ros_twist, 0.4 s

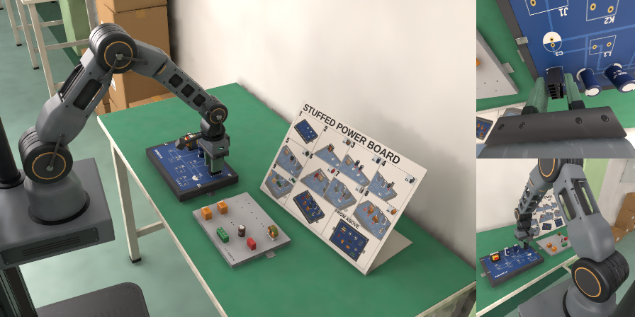R 515 40 867, 1 0 -100, -13 99 0, 31. Base. Camera 132 -1048 1703, 32 75 -58, 92 -38 1

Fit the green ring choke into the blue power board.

twist: {linear: {x: 0.010, y: -0.052, z: 0.058}, angular: {x: 0.00, y: 0.01, z: -0.27}}
gripper: {position: 0.026}
cmd_vel: {linear: {x: 0.000, y: 0.000}, angular: {z: 0.000}}
